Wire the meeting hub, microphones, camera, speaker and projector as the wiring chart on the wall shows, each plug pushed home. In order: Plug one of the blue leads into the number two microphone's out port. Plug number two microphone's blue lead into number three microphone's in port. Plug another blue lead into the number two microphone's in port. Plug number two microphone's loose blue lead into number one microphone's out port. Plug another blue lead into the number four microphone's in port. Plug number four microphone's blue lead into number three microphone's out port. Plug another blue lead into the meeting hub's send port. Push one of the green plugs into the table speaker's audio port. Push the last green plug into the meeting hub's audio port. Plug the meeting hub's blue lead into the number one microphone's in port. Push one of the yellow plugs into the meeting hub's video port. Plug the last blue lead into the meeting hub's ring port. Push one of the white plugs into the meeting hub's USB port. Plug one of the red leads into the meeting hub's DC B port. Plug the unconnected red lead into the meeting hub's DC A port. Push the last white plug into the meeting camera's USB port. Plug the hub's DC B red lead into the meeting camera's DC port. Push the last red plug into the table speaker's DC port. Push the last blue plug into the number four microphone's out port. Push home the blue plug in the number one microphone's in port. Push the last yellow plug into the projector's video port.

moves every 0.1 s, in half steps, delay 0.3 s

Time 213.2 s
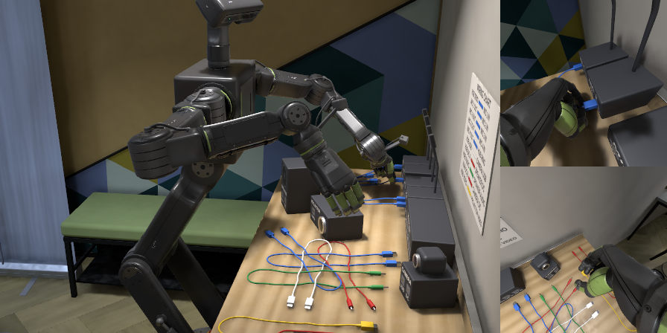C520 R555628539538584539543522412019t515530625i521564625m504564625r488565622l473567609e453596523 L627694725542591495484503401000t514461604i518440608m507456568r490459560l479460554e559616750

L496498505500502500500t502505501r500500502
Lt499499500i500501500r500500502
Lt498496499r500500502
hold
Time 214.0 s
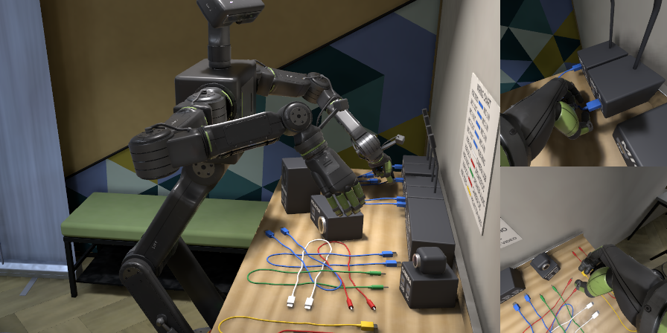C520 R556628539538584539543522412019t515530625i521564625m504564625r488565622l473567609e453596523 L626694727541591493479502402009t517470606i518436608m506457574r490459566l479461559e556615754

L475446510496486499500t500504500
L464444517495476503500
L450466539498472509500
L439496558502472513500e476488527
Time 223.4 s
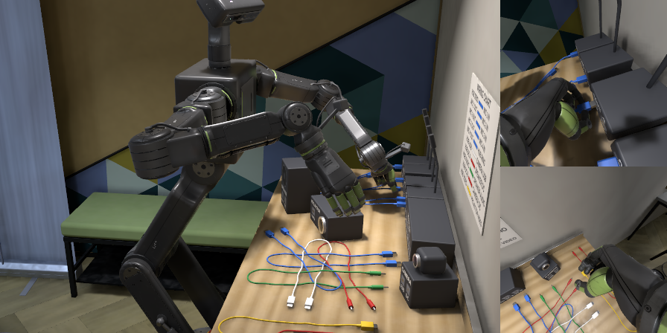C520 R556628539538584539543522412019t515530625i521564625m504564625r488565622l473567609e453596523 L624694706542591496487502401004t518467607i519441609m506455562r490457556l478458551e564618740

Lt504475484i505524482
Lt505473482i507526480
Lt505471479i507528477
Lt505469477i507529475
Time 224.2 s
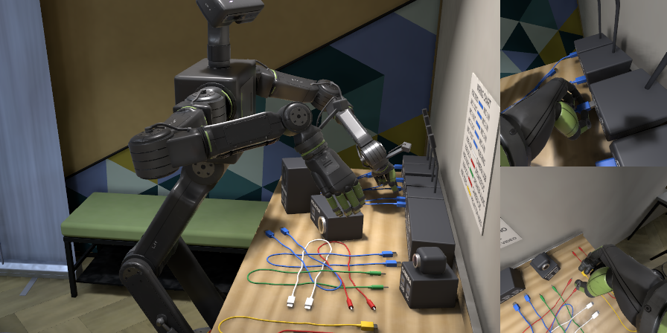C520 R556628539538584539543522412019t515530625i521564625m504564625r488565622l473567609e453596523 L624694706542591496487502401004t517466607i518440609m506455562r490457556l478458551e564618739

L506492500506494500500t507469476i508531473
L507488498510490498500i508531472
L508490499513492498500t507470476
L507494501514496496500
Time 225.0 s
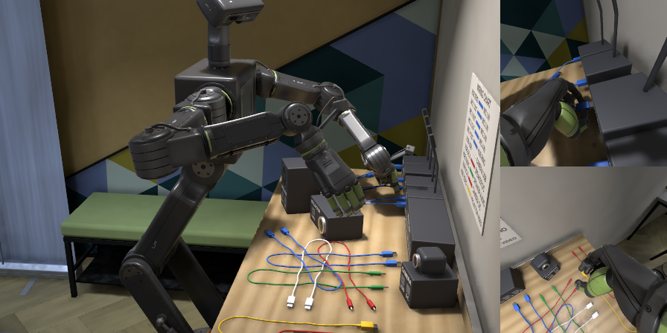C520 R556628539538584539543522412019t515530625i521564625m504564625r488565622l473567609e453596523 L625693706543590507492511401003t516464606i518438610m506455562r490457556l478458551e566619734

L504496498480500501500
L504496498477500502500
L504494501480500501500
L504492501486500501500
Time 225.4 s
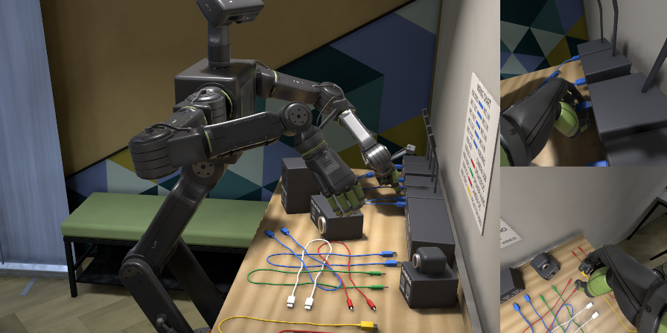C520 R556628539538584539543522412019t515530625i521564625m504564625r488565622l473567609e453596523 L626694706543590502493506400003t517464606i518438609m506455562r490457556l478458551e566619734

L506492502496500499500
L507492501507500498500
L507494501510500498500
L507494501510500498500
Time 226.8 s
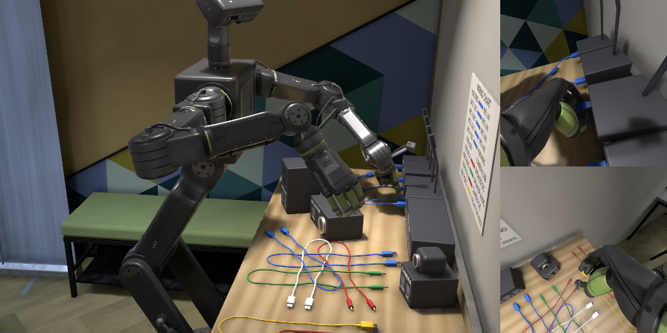C520 R556628539538584539543522412019t515530625i521564625m504564625r488565622l473567609e453596523 L626693705542591499493502400003t516464606i518437609m506455562r490457556l478458551e565619736

L497498503500508500500t500504501i499495500
Lt500503500i500497500
L490498505500502500500t500503499i500500499m500501503r500502502l500501502
L484500510500504500500i500502499m500502507r500501504l500501503
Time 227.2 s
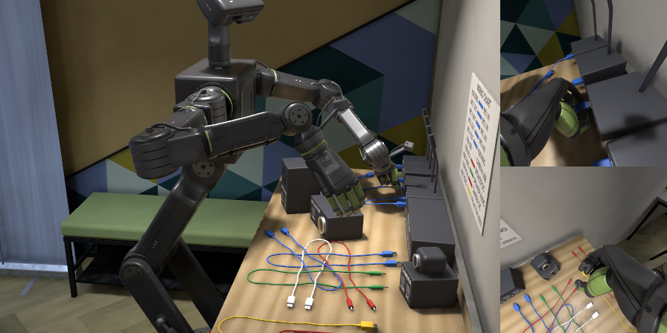C520 R556628539538584539543522412019t515530625i521564625m504564625r488565622l473567609e453596523 L626693705542591494483502401006t516466606i517435609m506455562r490457556l478458551e564618739

L480502511t501502500i500502499m500502507r500503505l501503504
L479502509500506500500m500501507r500501506l501501505
L479500509500506500500m500500505
L484500510r500500504l500500503
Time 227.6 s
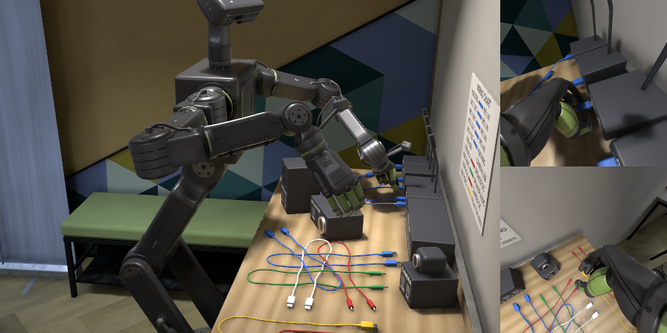C520 R556628539538584539543522412019t515530625i521564625m504564625r488565622l473567609e453596523 L625693706542591493480502402010t516470606i517433608m506456566r490458558l478459552e564617741

L490500505498502499500
Lm500500501r500500502l500500502
L499498502500500500500
hold
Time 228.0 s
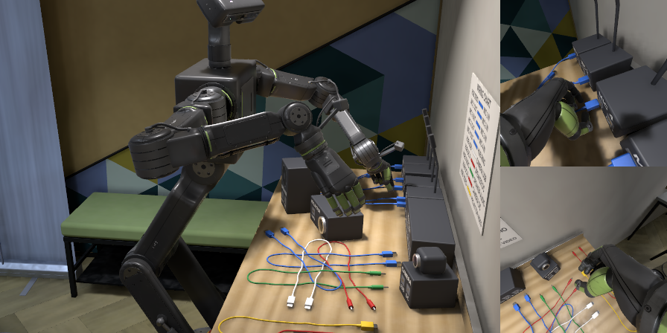C520 R556628539538584539543522412019t515530625i521564625m504564625r488565622l473567609e453596523 L621694708541591492477502403010t517471606i517434608m506457573r490460564l479460557e562617745

hold
Lt500496501i501505500
hold
L497500503500502500500t500496500i501505499
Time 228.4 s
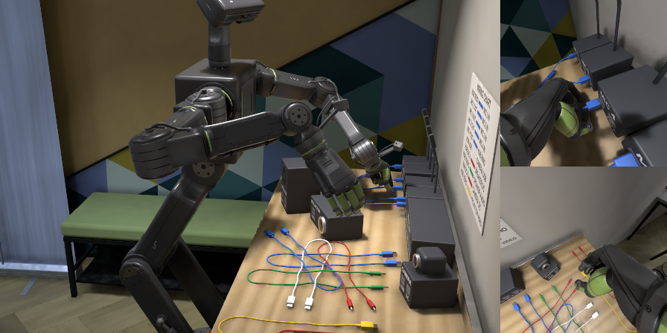C520 R556628539538584539543522412019t515530625i521564625m504564625r488565622l473567609e453596523 L620694708541591492477502403010t517471606i517434608m506457574r490460566l478461559e562617745

Li500506500
L497500503t500498500i500505500
Li500505500
Lt500498500i501505500
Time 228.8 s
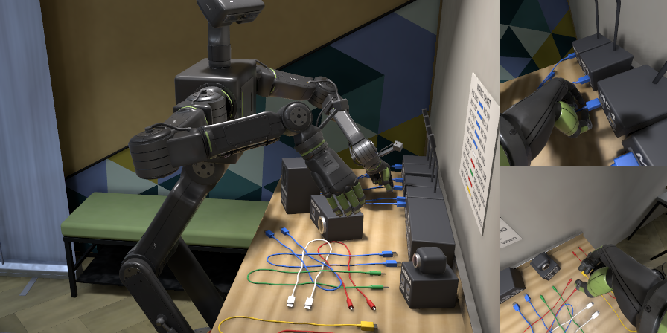C520 R556628539538584539543522412019t515530625i521564625m504564625r488565622l473567609e453596523 L620694708541591491476502403004t517467607i518440608m506457574r490460566l478461559e561617745

Lt500497500i501505500
Lt500497500
Lt501497498i501505497
Lt502487492i503513491m500499498r500500498l501500498
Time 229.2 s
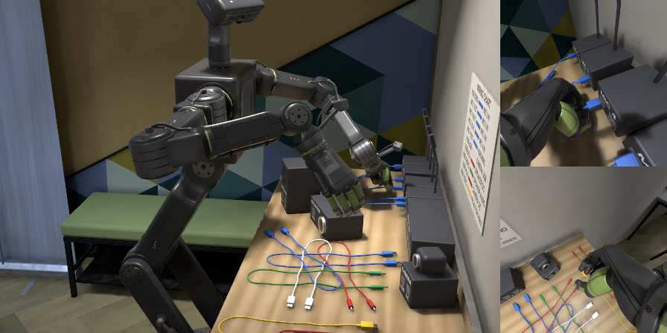C520 R556628539538584539543522412019t515530625i521564625m504564625r488565622l473567609e453596523 L620694708541591491476502403000t517465607i519446608m506457574r490460566l478461559e561617745

Lt503479486i504520484m500500497r500500497
Lt503478485i505521484m500500497l501500497
Lt504475483i506523481m500500497r500500497
L501498498t505471478i507526476m500500497r500500497l500500498
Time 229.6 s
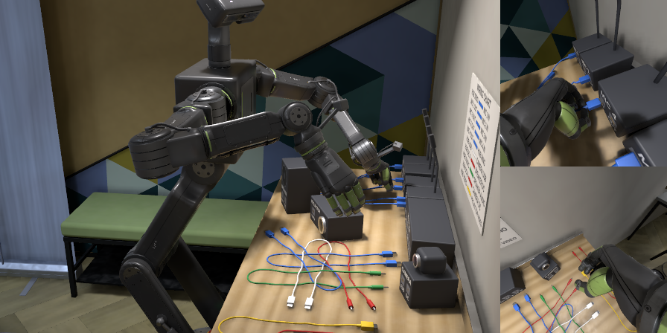C520 R556628539538584539543522412019t515530625i521564625m504564625r488565622l473567609e453596523 L620694708541591491476502403000t518463606i519448608m506457572r490460565l479460558e561617745

L507496498t505471476i507526474m500500497l500500498
L511494496500498500500i507527474m500500497r500500497l500500498
L515492495498494499500t506471476m500500497l500499498
L521490494498494499500
L523490491498494499500m500500497r499499498l500499498
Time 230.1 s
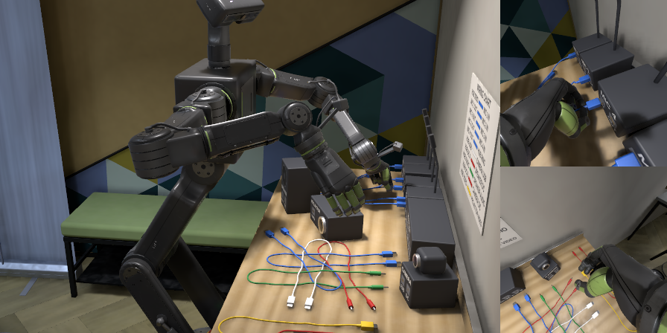C520 R556628539538584539543522412019t515530625i521564625m504564625r488565622l473567609e453596523 L620694708541591492476502403000t517461605i519448607m506457568r491460561l479460555e561617745

L526490491500494497500
L532488491500494497500
L536486492500496497500m500499499r500499499l500499499
L542486491498496496500
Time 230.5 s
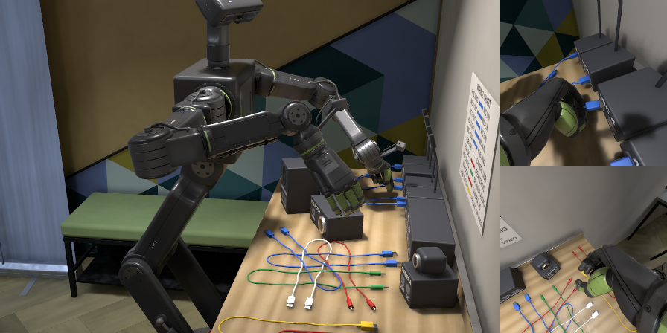C520 R555628539538584539543522412019t515530625i521564625m504564625r488565622l473567609e453596523 L621694708541591494481502402000t514460605i519447607m506457565r490460558l479459553e562617743

L542486491
Lm500499500r500499499
L507504501500500500500 B500500500
hold
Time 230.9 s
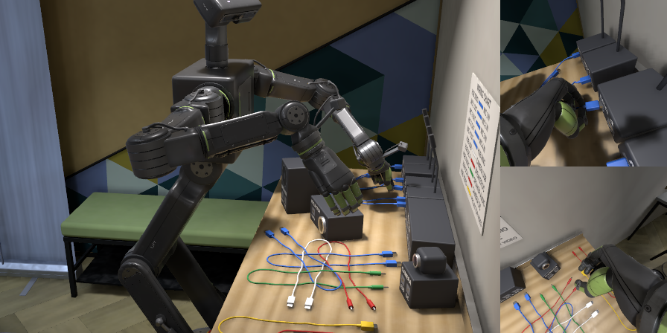C520 R555627539538584539543522412019t515530625i521564625m504564625r488565622l473567609e453596523 L621694708540591496485502401000t514459604i519446607m506456563r490458557l478458551e563618741

hold
hold
hold
L508498499
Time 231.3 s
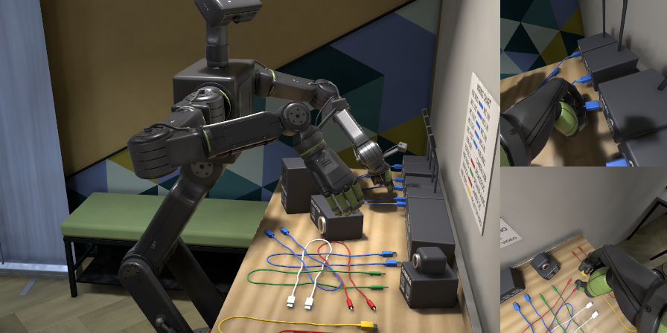C520 R556628539538584539543522412019t515530625i521564625m504564625r488565622l473567609e453596523 L621695707541591496486502401000t514459604i519446607m506455563r490458556l478458551e563618741

L506498500
L503498500
L502498501
L499498502
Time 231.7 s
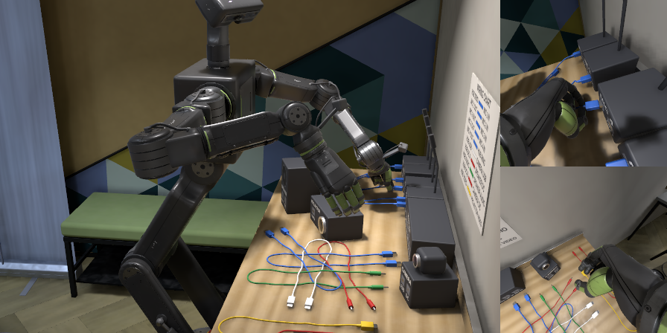C520 R555628539538584539543522412019t515530625i521564625m504564625r488565622l473567609e453596523 L621695708541591496486502401000t514459604i519446606m506455563r490458556l478458551e563618741

hold
hold
hold
hold
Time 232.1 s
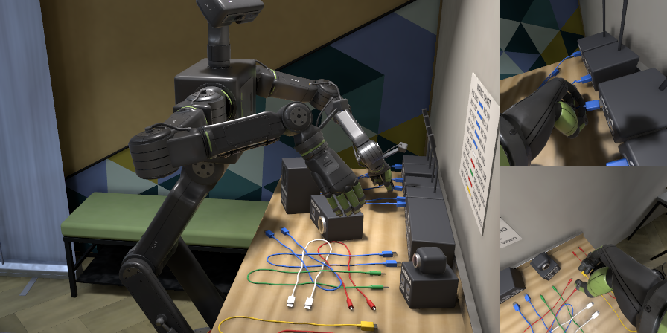C520 R556628539538584539543522412019t515530625i521564625m504564625r488565622l473567609e453596523 L621695708541591496486502401000t515459604i519446606m506455563r490458556l478458551e563618741

hold
L499496502500504500500t508474479i507529476r500499500
L499496504500508500500t506481486i505522484m500501502r500500502l501501501
L499496504498512499500t504496497i501506495m500501506r500501503l501503503
L499496504498512499500t503507503i499493501m500501510r500502508l501502507
L497498503498510499500t503508503i499491501r500501505
L499498504t502508502i499491501l500500504
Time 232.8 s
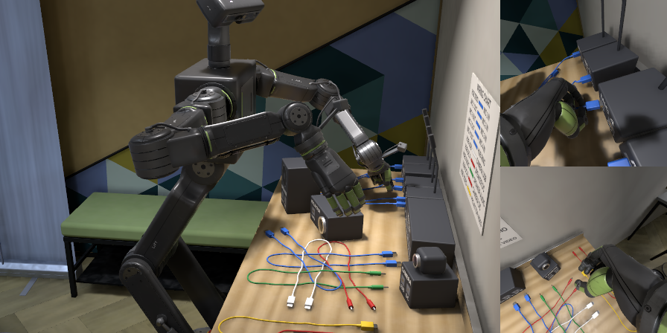C520 R556628539538584539543522412019t515530625i521564625m504564625r488565622l473567609e453596523 L621695708540591495484502401000t515459605i519447607m506455563r490457557l478458551e563618742

L499498504500504500500t501506500i499496500m500500502r500500502l500500502
hold
Li500501500r500500502l500500501
hold
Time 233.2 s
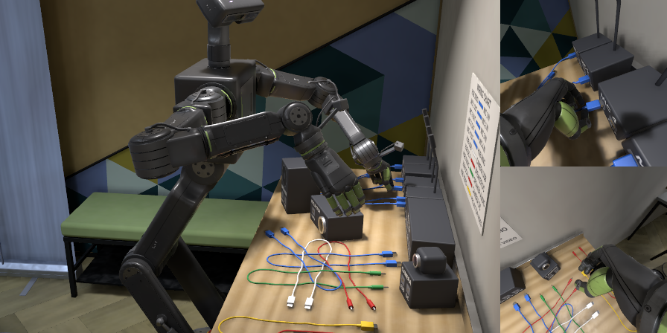C520 R556628539538584539543522412019t515530625i521564625m504564625r488565622l473567609e453596523 L621694708541591492477501403005t517467607i518439608m507456573r490459563l479461558e561617745

Lt501500500r500501501
hold
Lt501499500
hold
Lt500498500
L500498500
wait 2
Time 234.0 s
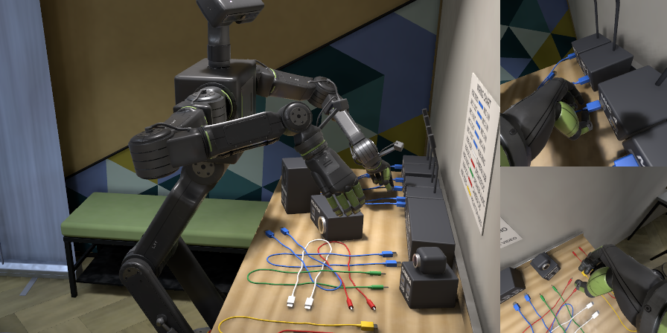C520 R556628539538584539543522412019t515530625i521564625m504564625r488565622l473567609e453596523 L621694708540591491476502403007t518469606i518438608m507456574r490460566l479461559e561617745

Lt501499500
hold
Lt500496500i500505500
Lt500496500
Li500505500
Li501505500
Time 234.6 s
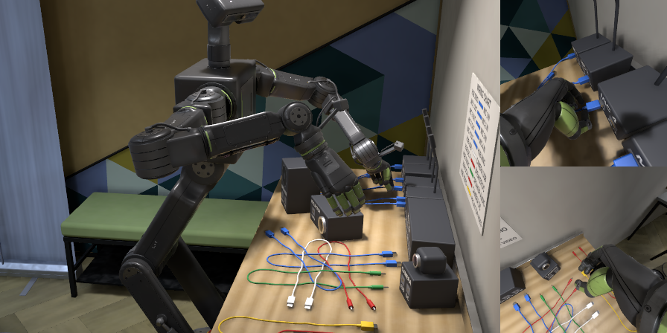C520 R556628539538584539543522412019t515530625i521564625m504564625r488565622l473567609e453596523 L621694708540591491476502403005t517468606i518438608m507456574r490460566l479461559e561617745

Lt501498500i501505500
Lt501503500i501505500
Lt501500498i500502498
Lt501492495i501507495m500500498r500499498l500500498
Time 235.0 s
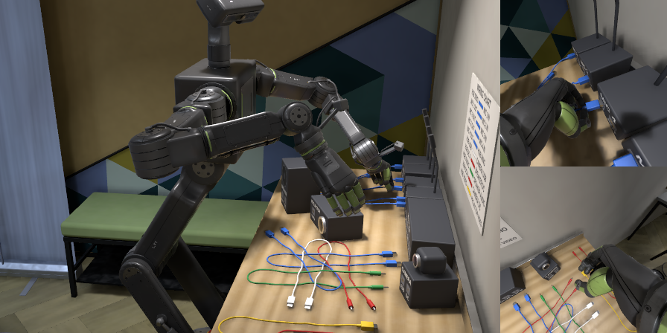C520 R556628539538584539543522412019t515530625i521564625m504564625r488565622l473567609e453596523 L621694708540591491476502403000t517464606i519444608m507456574r490460566l479461559e561617745

Lt502485491i502511491m500500497r500500497l501500497
Lt502485492i503513492m500500497
Lt502490495i502509495m500500497r500500497l501499497
Lt501492496i501508496m500500497r500500497
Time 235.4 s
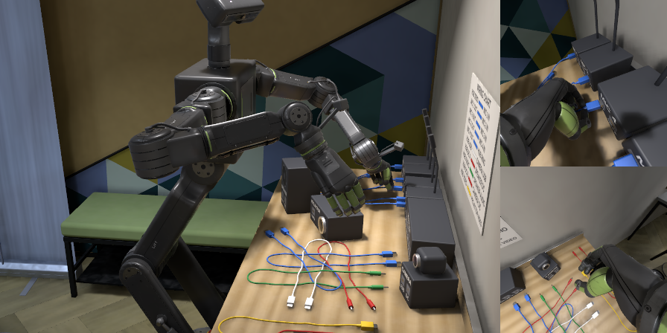C520 R556628539538584539543522412019t515530625i521564625m504564625r488565622l473567609e453596523 L621694708540591491476502403000t517465605i519447607m507456573r490460565l478461559e561617745

Lt501491496m500500497l500500498
Lm500500497r500500497l500500498
L502498501
L503498500m500500497r500499497l500499498
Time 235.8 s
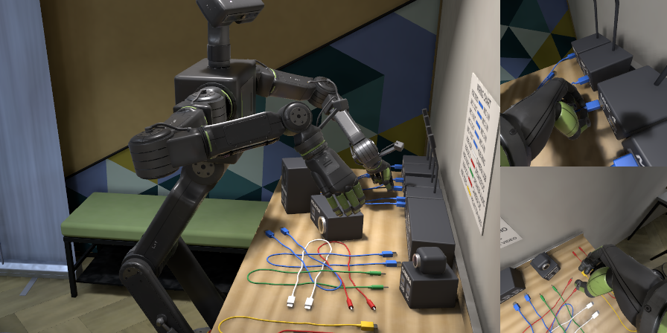C520 R556628539538584539543522412019t515530625i521564625m504564625r488565622l473567609e453596523 L621694708540591491476502403000t517464606i519447607m507456569r490460561l479460555e561617745

L505498497t502490495i502509495m500500497l500499498
L505500497t502488494i502511493
L507498498t503486493i503513492m500499498r499499499l500499499
L507498498t503484491i503514490l500499499
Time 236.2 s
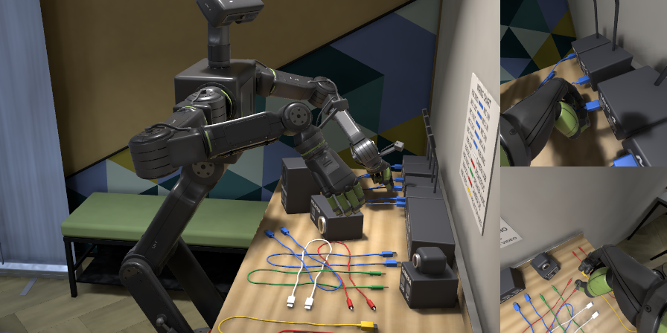C520 R556628539538584539543522412019t515530625i521564625m504564625r488565622l473567609e453596523 L621694708540591492476502403000t517464606i519447608m507456565r491459558l479459553e562617745

Lt503482490i503516489r499499499
Lt503481488i504518487r500499499
Lr500498499
hold
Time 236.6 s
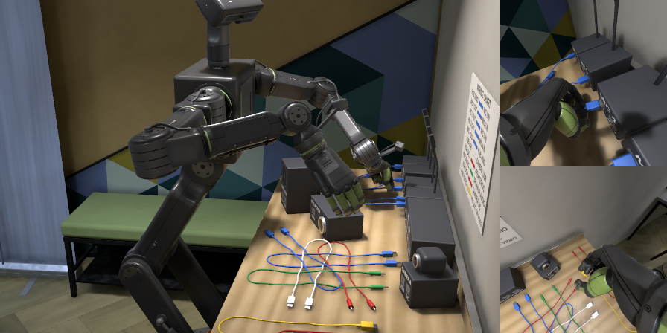C520 R556628539538584539543522412019t515530625i521564625m504564625r488565622l473567609e453596523 L621694708540591492476502403000t517463606i519447608m507455563r490458557l478458551e562617744

Lr500499500
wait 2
L508498497t505473480i506524479
L511496494t506470475i507527474
L515494492498496499500t506469475
L519494493500494497500i508528473
L525492493500494497500t507470474
L529490494498494499500
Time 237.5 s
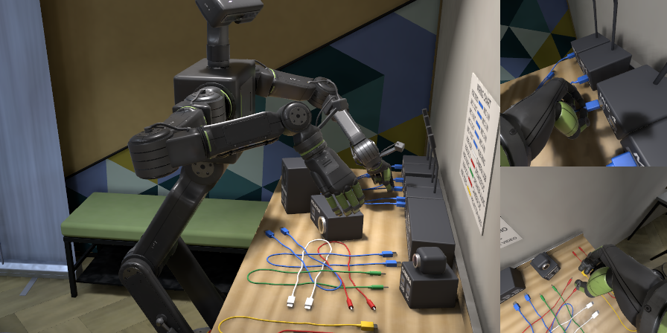C520 R556628539538584539543522412019t515530625i521564625m504564625r488565622l473567609e453596523 L621694707540591492476502403000t516463606i519447608m507455563r490457556l478458551e562617744

L532490493498494499500
L535490493500494497500
L538488493498494496500
L541488493
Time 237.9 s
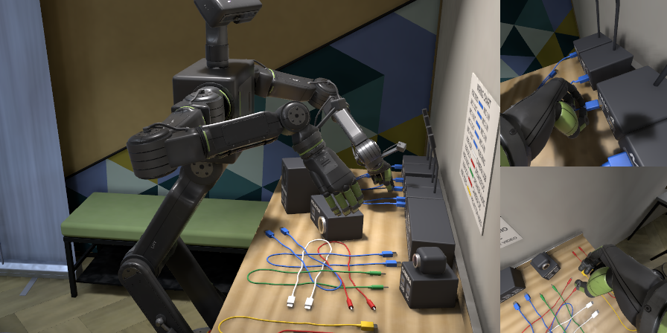C520 R555628539538584539543522412019t515530625i521564625m504564625r488565622l473567609e453596523 L621694707540591494481502402000t516461606i519445608m507455563r490457556l478458551e563618742

hold
hold
hold
hold
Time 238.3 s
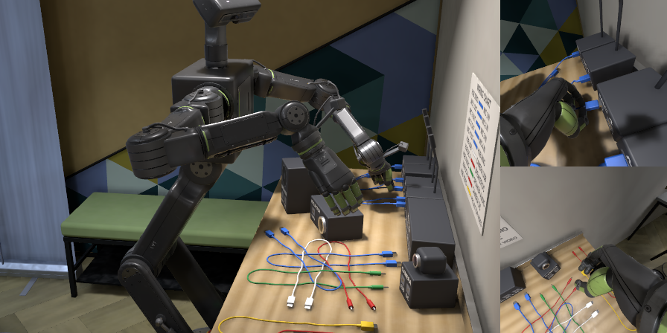C520 R555628539538584539543522412019t515530625i521564625m504564625r488565622l473567609e453596523 L621694706540592496485502401000t515460606i518444608m507455563r490457556l478458551e563618740

hold
L539488492
L540488490
L539488489
L539488486
hold
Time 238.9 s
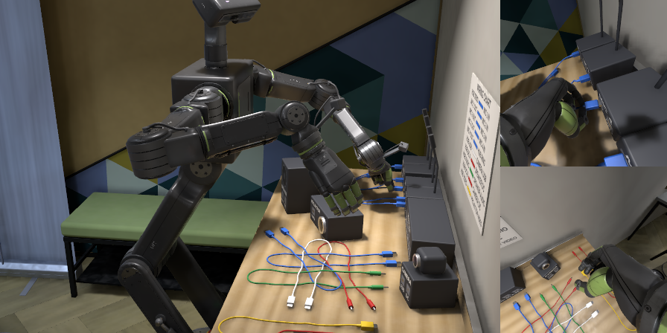C520 R555628539538584539543522412019t515530625i521564625m504564625r488565622l473567609e454596523 L621694706540592496485502401000t515459606i518443608m507455563r490457556l478458551e564618740

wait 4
L537488487498502496500
L537488485
L538488483
L532490485
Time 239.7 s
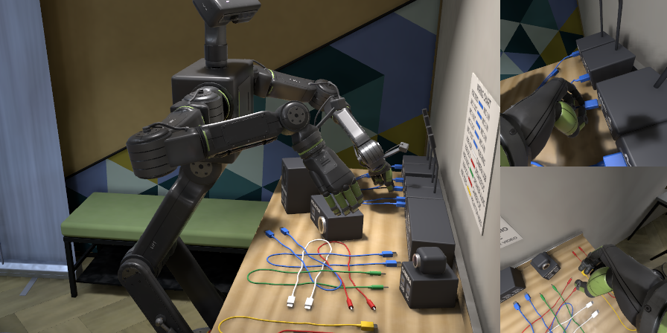C520 R555628540538584539543522412019t515530625i521564625m504564625r488565622l473567609e454596523 L621694706540592496485502401000t515458605i518442608m507455563r490457556l478458551e564618739

hold
L530490489
hold
hold
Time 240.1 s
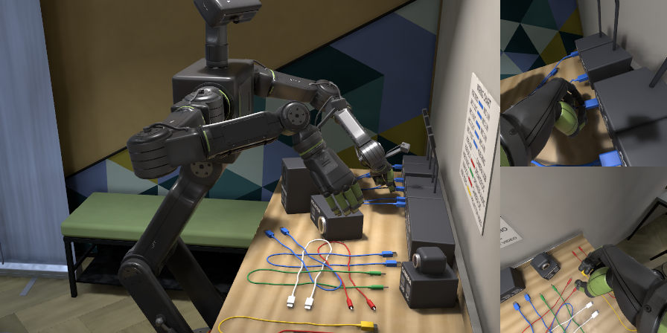C520 R555628539538584539543522412019t515530625i521564625m504564625r488565622l473567609e454596523 L622694704540591496486502401000t515458605i518442607m507455563r490457556l478458551e564618738

hold
hold
L530492489
L529492488
hold
L529492488
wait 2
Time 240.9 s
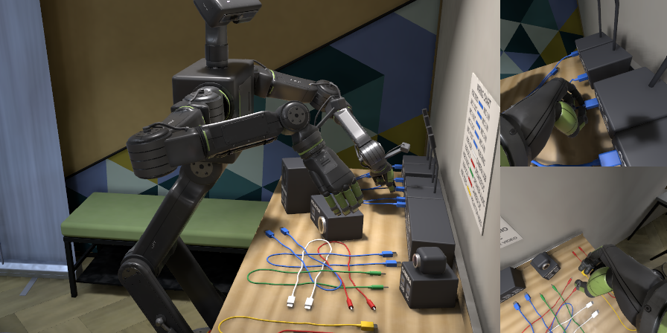C520 R555628540538584539543522412019t515530625i521564625m504564625r488565622l473567609e453596523 L622694704540591496486502401000t515457605i518442607m507455563r490457556l478458551e564619738

hold
hold
L519494493498508496500t507477479i507531477m500500501r500501501l500500501
L513496498498512496500t505488490i504519489m500501505r500500503
L506496500498512499500t503503500i501503498m500502508r500504506l501501504
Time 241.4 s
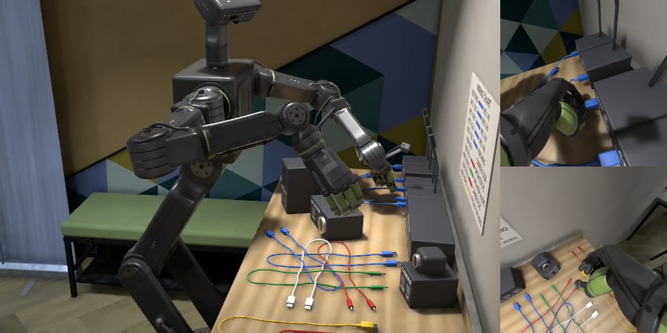C520 R555628540538584539543522412019t515530625i521564625m504564625r488565622l473567609e453596523 L622694704540591496486502401000t515458605i518442607m507455563r490457556l478458551e564619738

L499498502500512500500t502510502i499496500m499500506r500502505l501502505
L498498506t502510503i499494501m499500504r500501503
L499498513500506500500t501510502i499494501m500500502r500500502
L498500517t501505500m500500502r500500502l500500502
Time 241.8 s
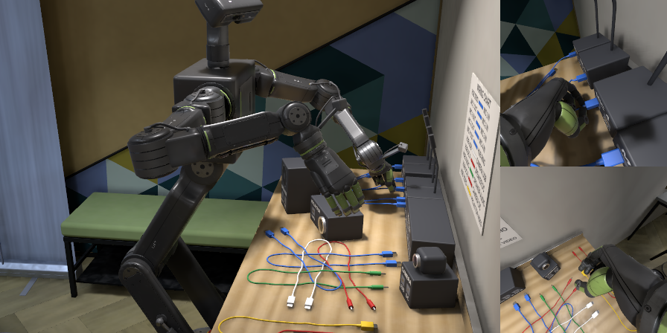C520 R555628539538584539543522412019t515530625i521564625m504564625r488565622l473567609e453596523 L622694704541591494481502402000t516460605i519443607m507457568r490458559l478458552e564618740

L496500517t500500499i500500499m500500502r500500502
Li500501500m500500502r500500502l500500502
L498500509500500500500t499496498m500500502r500500502
Lt499496498
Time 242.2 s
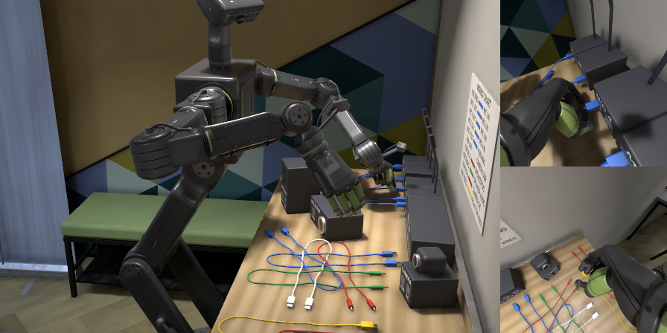C520 R556628539538584539543522412019t515530625i521564625m504564625r488565622l473567609e453596523 L622694706541591492476502403009t518471608i518437608m506457572r490460563l479460557e562617743

Li500501500r500500501l500501501
hold
Lt499497499
Lt499496499
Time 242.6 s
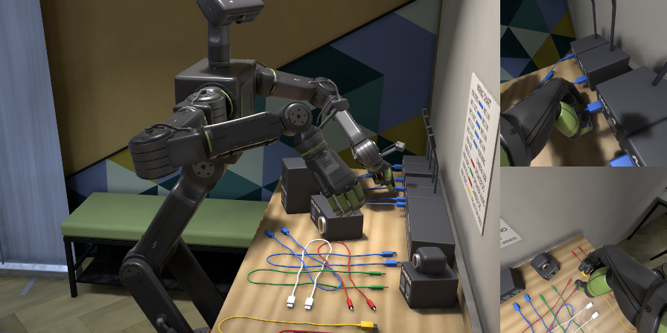C520 R556628539538584539543522412019t515530625i521564625m504564625r488565622l473567609e453596523 L622694707541591492476502403008t518470607i518438608m506457574r490460566l478460559e562617744

hold
Lt500499499i501505500
L497500500500498500500t500500499
L498500496500496500500i501505500
L499500492500496500500i501505500
L498500490500496500500i500505500
L498500493i500505499
